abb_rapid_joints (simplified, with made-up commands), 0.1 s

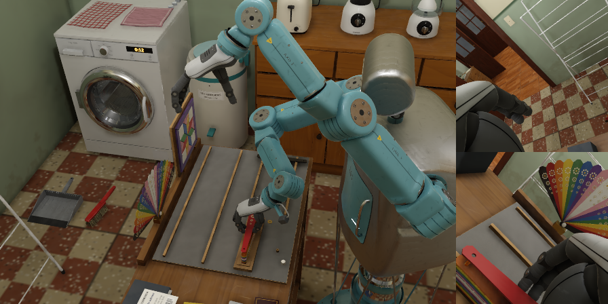R joints 71 20 -92 116 27 -108 109, 430 -65 84, 3 -5 -100, 94 -32 4, 18, tips 15 29 124, 24 62 125, 7 62 125. L joints 142 -13 -48 11 52 -105 22, 534 51 636, 0 0 -100, -100 0 0, 96, tips 15 12 123, 21 -106 124, 4 -106 125. Torso joints 313. Base. Camera 574 944 1225, -7 -77 -63, -99 12 -4
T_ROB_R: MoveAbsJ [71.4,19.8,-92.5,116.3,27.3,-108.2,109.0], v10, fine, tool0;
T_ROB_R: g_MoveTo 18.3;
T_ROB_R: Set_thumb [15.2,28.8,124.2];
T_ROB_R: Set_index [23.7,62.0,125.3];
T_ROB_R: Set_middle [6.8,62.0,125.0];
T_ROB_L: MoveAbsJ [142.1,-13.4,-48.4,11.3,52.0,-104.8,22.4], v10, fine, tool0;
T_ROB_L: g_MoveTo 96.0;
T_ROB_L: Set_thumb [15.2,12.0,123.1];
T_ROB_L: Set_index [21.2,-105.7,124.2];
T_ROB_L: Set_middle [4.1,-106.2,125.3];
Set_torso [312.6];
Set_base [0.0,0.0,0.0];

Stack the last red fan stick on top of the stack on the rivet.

T_ROB_R: MoveAbsJ [71.1,20.0,-93.0,116.0,26.7,-107.3,108.7], v30, fine, tool0;
T_ROB_R: g_MoveTo 3.3;
T_ROB_R: Set_thumb [15.2,32.6,123.4];
T_ROB_R: Set_index [23.6,60.4,124.5];
T_ROB_R: Set_middle [6.6,59.4,124.1];
Set_base [-0.1,0.0,0.0];
